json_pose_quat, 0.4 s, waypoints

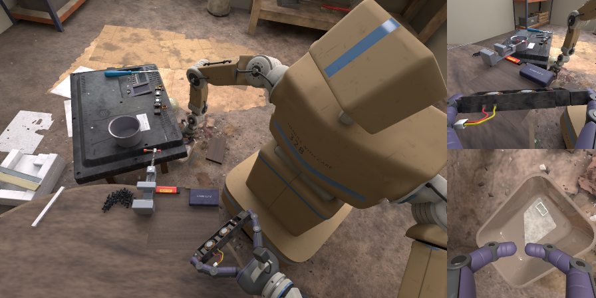R 237 -582 81, 28 -17 -94, -93 19 -31, 10, tips 0 -14 130, 0 12 130. L 492 -4 586, 1 -91 -40, -100 -1 0, 126, tips 0 88 137, 0 -85 138. Camera 624 52 1121, -45 -37 -82, -76 64 13
{"right": {"position": [0.237, -0.582, 0.081], "rotation": [0.058, -0.616, 0.770, -0.155], "gripper": 0.010, "thumb": [0.000, -0.014, 0.130], "index": [0.000, 0.012, 0.130]}, "left": {"position": [0.492, -0.004, 0.586], "rotation": [0.385, 0.595, -0.590, 0.386], "gripper": 0.126, "thumb": [0.000, 0.088, 0.137], "index": [0.000, -0.085, 0.138]}}

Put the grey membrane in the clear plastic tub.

{"right": {"position": [0.218, -0.547, 0.083], "rotation": [-0.015, -0.711, 0.679, -0.185], "gripper": 0.024, "thumb": [0.000, -0.021, 0.130], "index": [0.000, 0.020, 0.130]}, "left": {"thumb": [0.000, 0.053, 0.149], "index": [0.000, -0.030, 0.148]}}
